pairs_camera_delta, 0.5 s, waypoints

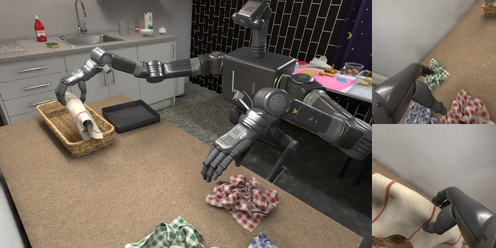R -463 -87 956, -27 92 29, -70 2 -71, 50, tips 17 4 124, 21 69 125, 4 70 126, -13 68 122, -28 65 110. L 99 122 663, -11 88 46, 87 -14 47, 96, tips 15 12 123, 21 -101 126, 4 -106 125, -12 -107 122, -28 -105 102. Base. Camera 603, 4 -87 -50

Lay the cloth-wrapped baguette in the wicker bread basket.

R: position x=-30 y=-5 z=+16 rotation rx=-0.6 ry=-0.4 rz=+0.6 grip=-15 thumb thumb_x=-1 thumb_y=+23 thumb_z=-1 index index_x=-1 index_y=-10 index_z=-2 middle middle_x=+0 middle_y=-6 middle_z=-2 ring ring_x=+1 ring_y=-3 ring_z=-1 little little_x=+0 little_y=+0 little_z=+0 | L: position x=+0 y=+0 z=+0 rotation rx=+0.0 ry=+0.0 rz=+0.0 thumb thumb_x=+0 thumb_y=+1 thumb_z=+0 index index_x=+0 index_y=-4 index_z=-2 middle middle_x=+0 middle_y=+0 middle_z=+0 ring ring_x=+0 ring_y=+0 ring_z=+0 little little_x=+0 little_y=+0 little_z=+0 | base forward=+0 left=+0 turn_left=+0.0
